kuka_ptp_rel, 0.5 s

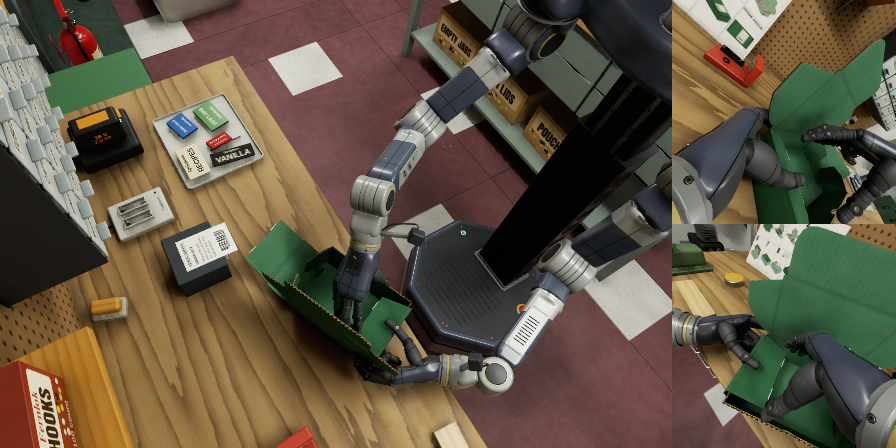R joints 2 51 -35 63 44 -67 11, 605 57 977, -17 33 -93, 90 44 0, 96, tips 15 -12 123, 21 106 124, 4 107 125, -13 107 121, -27 102 104. L joints -5 25 27 62 73 -58 -1, 631 119 951, 23 -97 -10, -97 -24 11, 79, tips 18 -1 125, 24 -94 125, 6 -94 125, -10 -40 66, -22 -39 60. Torso joints 642. Base. Camera 859 267 1899, -27 -39 -88, -87 50 5

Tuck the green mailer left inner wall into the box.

R: PTP_REL {A1 0.72, A2 -1.03, A3 -0.14, A4 2.07, A5 -0.46, A6 -0.80, A7 0.51}
L: GRIP(74.2)
L: SET_thumb({thumb_x -1.1, thumb_y 0.8, thumb_z -0.5})
L: SET_middle({middle_x -0.2, middle_y 1.2, middle_z 0.0})
L: SET_ring({ring_x 0.1, ring_y -1.0, ring_z 0.3})
